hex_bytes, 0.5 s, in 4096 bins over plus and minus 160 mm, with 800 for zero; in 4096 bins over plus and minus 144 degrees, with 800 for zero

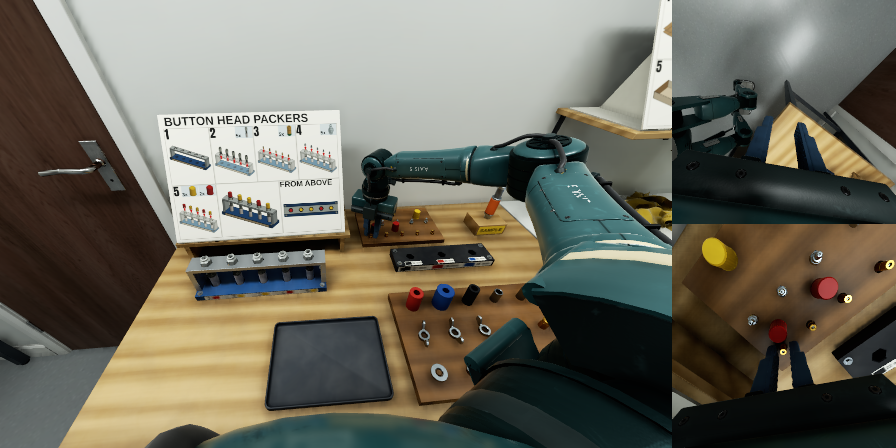R 102 460 532, 2 100 0, 91 -2 -42, 16. L -436 255 7, -1 100 0, -50 0 86, 29. Base. Head -30 39. Camera 493, 0 63 78, 100 0 0

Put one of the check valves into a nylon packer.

8077FC805800800800F00800800800800800800BBA800800800800800
